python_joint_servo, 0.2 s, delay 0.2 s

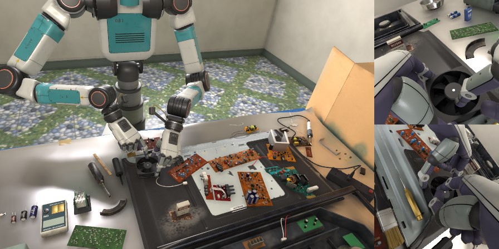R joints 32 44 -57 123 26 -64 32, 428 -74 686, 0 0 -100, 83 55 0, 0, tips 33 78 94, 29 110 115, 5 29 74, -8 26 68, -19 28 64. L joints 21 18 -35 106 23 -62 39, 502 -7 673, -6 -41 -91, -99 15 0, 46, tips 15 -2 122, 15 -93 122, 7 -33 79, -8 -29 71, -17 -30 62. Torso joints 303. Camera 1123 -197 1355, -72 34 -61, 36 93 10
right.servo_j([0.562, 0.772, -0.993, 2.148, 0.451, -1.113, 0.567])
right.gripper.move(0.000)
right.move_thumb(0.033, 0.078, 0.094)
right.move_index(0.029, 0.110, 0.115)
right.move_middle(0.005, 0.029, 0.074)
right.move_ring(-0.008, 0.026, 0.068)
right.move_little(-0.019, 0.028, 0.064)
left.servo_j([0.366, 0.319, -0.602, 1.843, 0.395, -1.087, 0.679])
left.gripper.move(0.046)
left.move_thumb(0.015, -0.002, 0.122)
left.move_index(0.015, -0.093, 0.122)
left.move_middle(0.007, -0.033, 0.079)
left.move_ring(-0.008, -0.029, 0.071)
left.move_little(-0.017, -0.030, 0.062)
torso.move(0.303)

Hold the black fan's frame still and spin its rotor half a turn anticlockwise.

right.servo_j([0.546, 0.769, -0.999, 2.121, 0.434, -1.082, 0.561])
right.move_thumb(0.033, 0.078, 0.095)
right.move_index(0.029, 0.111, 0.116)
right.move_middle(0.005, 0.029, 0.075)
right.move_ring(-0.009, 0.026, 0.069)
right.move_little(-0.019, 0.029, 0.065)
left.servo_j([0.366, 0.318, -0.603, 1.838, 0.395, -1.084, 0.678])
left.gripper.move(0.031)
left.move_thumb(0.015, -0.023, 0.121)
left.move_index(0.016, -0.076, 0.123)
left.move_middle(0.007, -0.031, 0.072)
left.move_ring(-0.008, -0.028, 0.065)
left.move_little(-0.016, -0.031, 0.058)
